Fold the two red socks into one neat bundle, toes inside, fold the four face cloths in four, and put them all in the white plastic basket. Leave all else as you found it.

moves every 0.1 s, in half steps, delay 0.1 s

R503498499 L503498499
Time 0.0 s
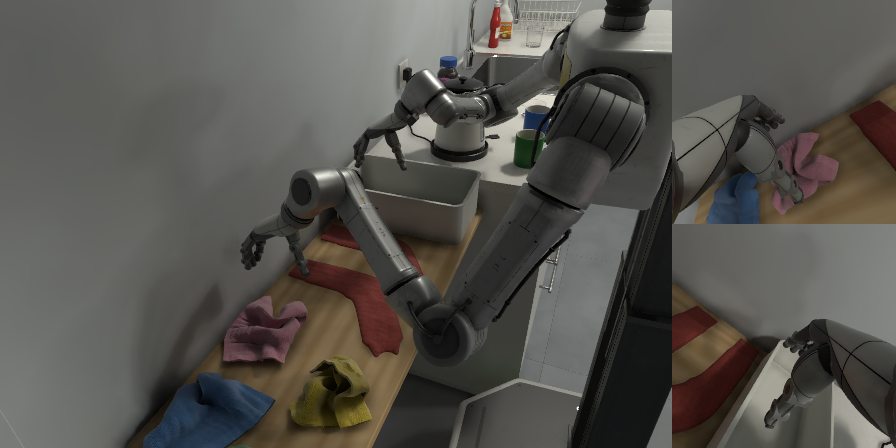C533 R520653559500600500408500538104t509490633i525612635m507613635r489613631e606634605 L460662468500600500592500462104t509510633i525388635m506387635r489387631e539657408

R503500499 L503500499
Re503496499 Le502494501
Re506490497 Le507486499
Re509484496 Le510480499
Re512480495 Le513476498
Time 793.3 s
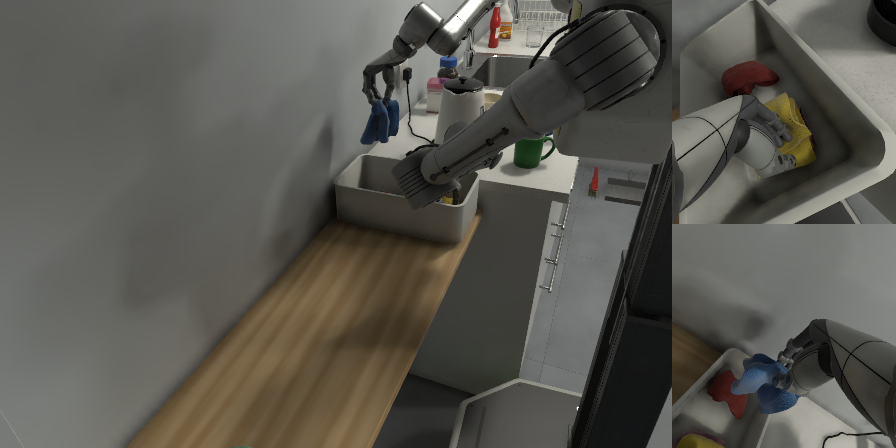C533 R522621588500600500409501541008t516537635i525561635m507561635r489555632e616550628 L568690564536593497583466457020t515468634i525432635m506432635r489431631e536619473

Rt503524491 Lm500499500
Rt503524491
Rt503524491
Rt503524491 Li500500501m500499501
Rt503524491 L502498496
Rt503524491 L502496496502500501500
Rt503524491 L502494496503500504500r500501500
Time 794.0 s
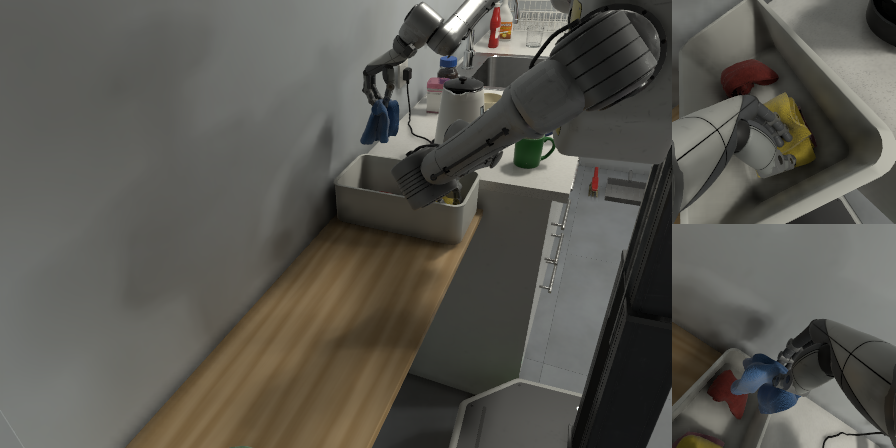C533 R522621588500600500409501541008t516537635i525561635m507561635r489555632e615550628 L568689564537593497583466457021t515468634i525431636m506431636r489430631e535619473

Rt503524491 L502490496504502505500
Rt503524491 L501486498503502506500i501500500
Rt503524491 L501486498504502509500m500501500
Rt503524491 L501486498504502509500
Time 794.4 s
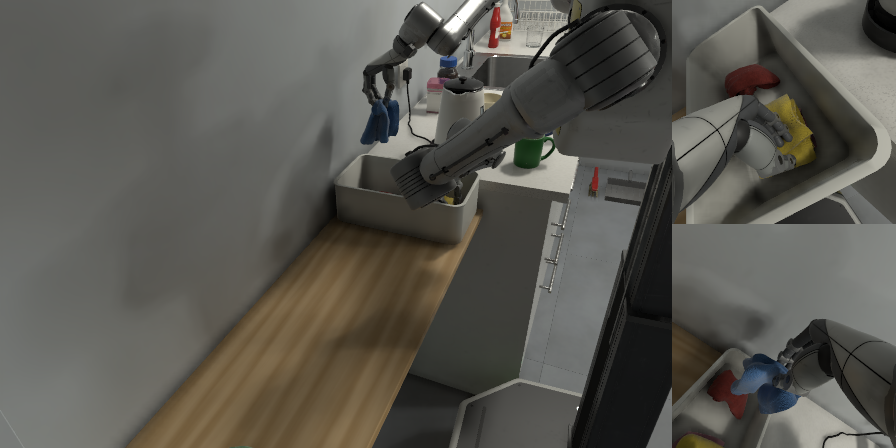C533 R522621588500600500409501541008t516537635i525561635m507561635r489555632e616550628 L568687564532595499584471455021t515468634i525431636m506431636r489431631e535619472

Rt503524491 L501484498505500507500i500500499
Rt503524491 L498484499505500507500
Rt503524491 L496486500506500510500e494490506
Rt503524491 L493488501506500510500
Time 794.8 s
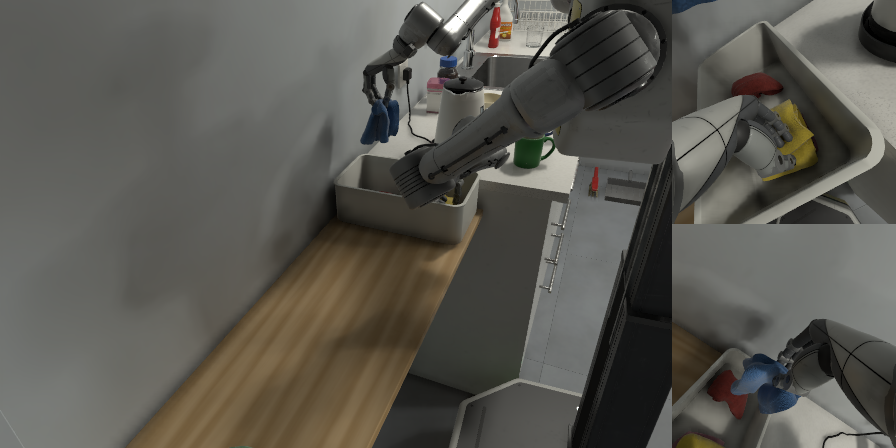C533 R522621588500600500409501541008t516537635i525561635m507561635r489555632e616550628 L567685564527596502586477454020t515468634i525432635m506432636r489431631e535618472

Rt503524491 L492490502504500509500
Rt503524491 L491492504504500509500
Rt503524491 L491496504506500510500
Rt503524491 L491500504504500509500
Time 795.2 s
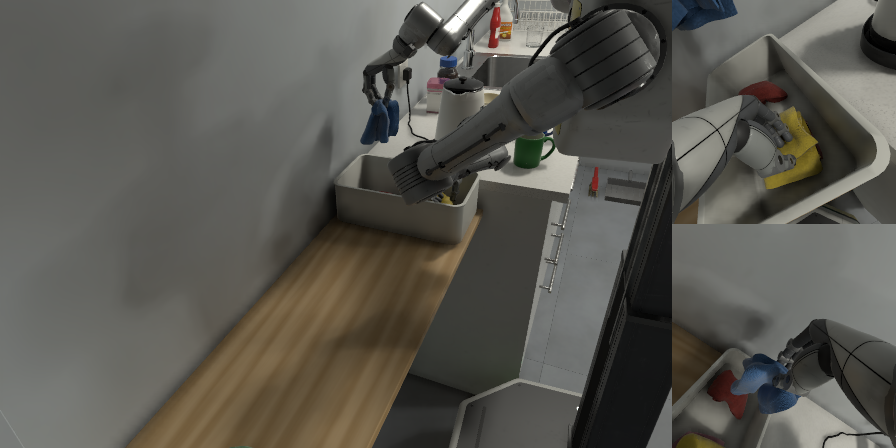C533 R522621588500600500409501541008t516537635i525561635m507561635r489555632e615550628 L565683566519598506587485453020t515468634i525431635m506432636r489431631e534617473

Rt503524491 L489502503505500507500
Rt503524491 L489502503505500507500
Rt503524491 L493506501
Rt503524491 L497508501
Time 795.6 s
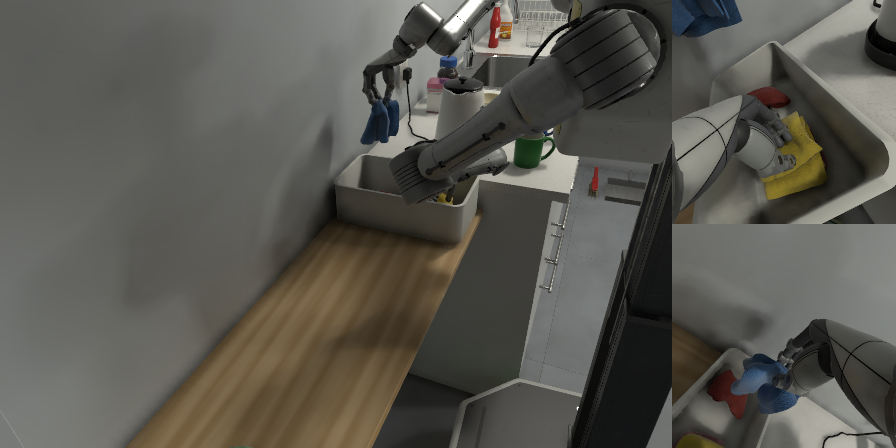C533 R521621588500600500409501541008t516537635i525561635m507561635r489555632e615550628 L562684567515599508588491453020t515468634i525431635m506432636r489431631e534617473

Rt503524491 L500512500
Rt503524491 L501514498
Rt503524491 L502512496
Rt503524491 L502508496
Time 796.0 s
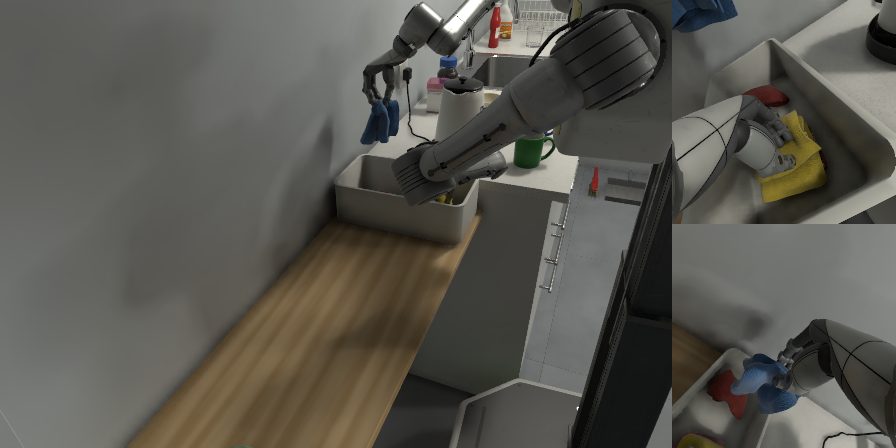C533 R522621588500600500409501541008t516537635i525561635m507561635r489555632e615550628 L562687567515599508588491453020t515468634i525432635m506432636r489431631e535618473

Rt503524491 L507506495497500496500
Rt503524491 L511504492496500491500
Rt503524491 L514502492495500488500i499500501
Rt503524491 L513500493493500487500e497494505
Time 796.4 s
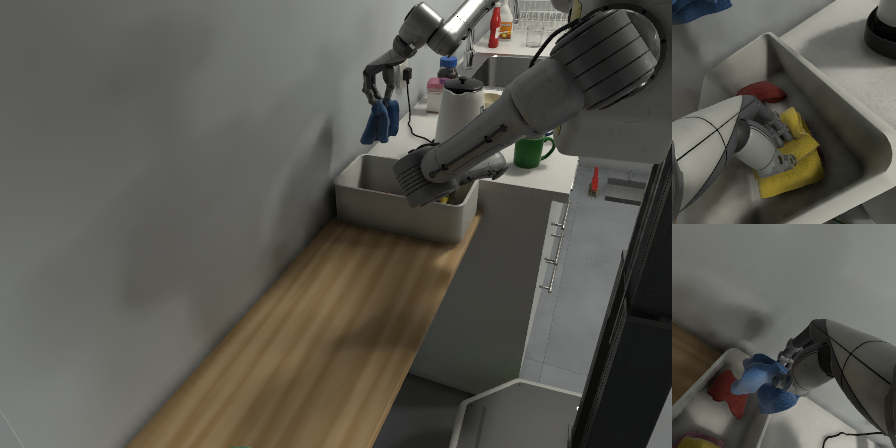C533 R522621588500600500409501541008t516537635i525561635m507561635r489555632e615550628 L564688566520598506587485453020t515468634i525431635m506432636r489431631e536619473

Rt503524491 L513500493493500487500m500499499
Rt503524491 L513500493493500487500r500499500
Rt503524491 L511500492493500487500
Rt503524491 L512500495493500487500
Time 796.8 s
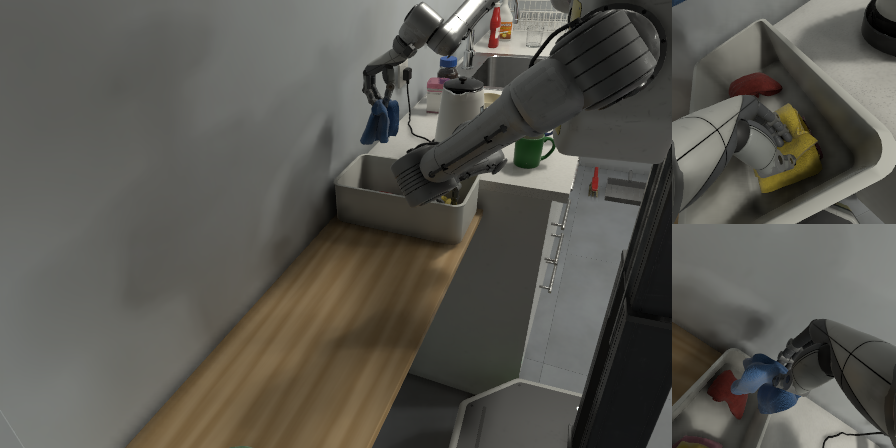C533 R521621588500600500409501541008t516537635i525561635m507561635r489555632e615550628 L566689565527596502586476454021t515468634i524431636m506431635r489431631e535618473

Rt503524491 L510500494493500487500m500501500
Rt503524491 L509500496494500490500
Rt503524491 L507500495495500493500
Rt503524491 L505500496497500494500i501500499r500501500
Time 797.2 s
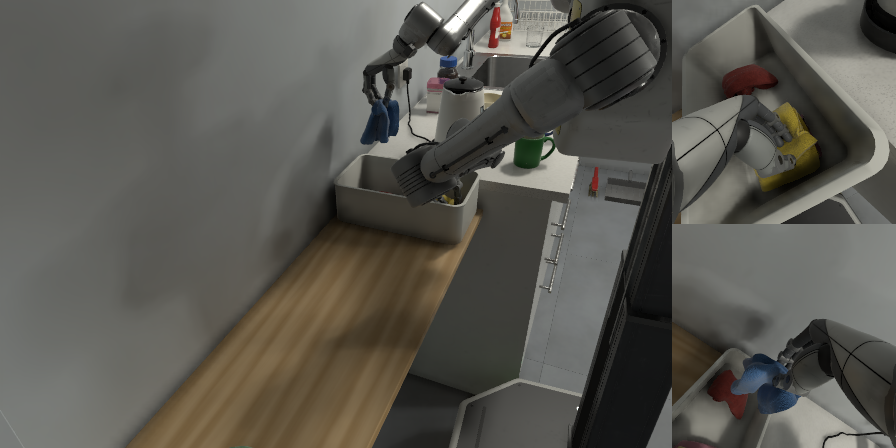C533 R521621588500600500409501541008t516537635i525561635m507561635r489555632e615550628 L568689564535594497583467455020t515468634i524432636m506431635r489430631e536618474

Rt503524491
Rt503524491
Rt503524491 Li500499500m500500501
Rt503524491
Rt503524491
Rt503524491
Rt503524491
Rt503524491 Li500499501
Rt503524491
Rt503524491
Rt503524491 Lm500500499r500499500
